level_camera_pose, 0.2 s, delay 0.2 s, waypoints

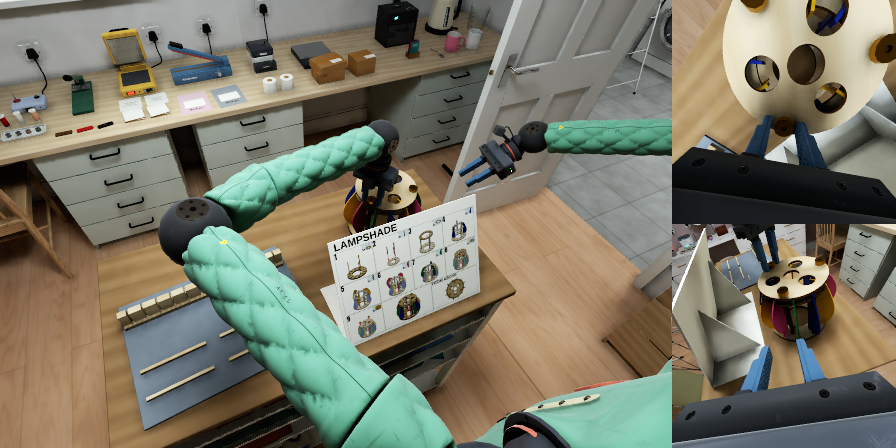R 409 765 846, -80 56 -21, -24 1 97, 35. L 127 784 769, 0 100 0, 84 0 -54, 33. Base. Camera 970, 2 76 65, 100 -3 0
R602691461420556479476501597035 L532696442500600500584500446033 B500500500

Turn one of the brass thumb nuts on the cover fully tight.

R594706463414550489488500599035 L532696442500600499585500447033
